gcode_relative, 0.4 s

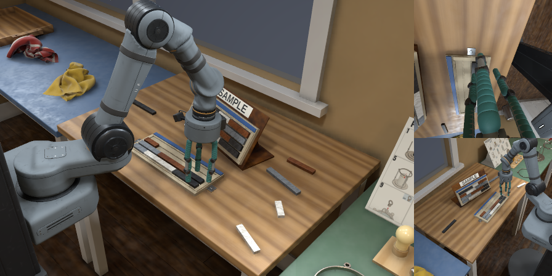R 441 -144 62, -8 2 -100, -65 -76 4, 54. Base. Camera -255 -853 875, 59 57 -57, 70 -71 1

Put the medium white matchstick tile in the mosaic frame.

G91 G1 X-16.1 Y-90.5 Z0.0 A-0.2 B-1.9 C-3.5 S54.1
